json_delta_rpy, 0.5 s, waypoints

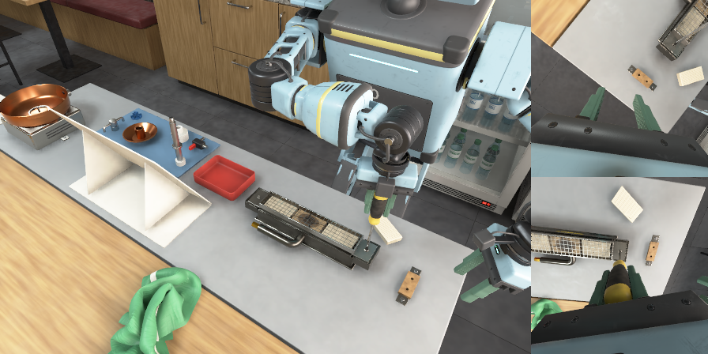R 414 134 197, 0 0 -100, -34 94 0, 29. L 458 344 152, 16 -34 -93, -90 -44 1, 51. Base. Camera 1013 268 802, -60 -44 -67, -58 82 -1

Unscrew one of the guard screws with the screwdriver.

{"right": {"position": {"x": 1.6, "y": 1.2, "z": -4.0}, "rotation": {"roll": 0.3, "pitch": 0.3, "yaw": 67.2}, "grip": 0.00}, "left": {"position": {"x": -0.3, "y": 0.9, "z": -0.2}}, "base": {"forward": 0.5, "left": -0.1, "turn_left": 0.0}}
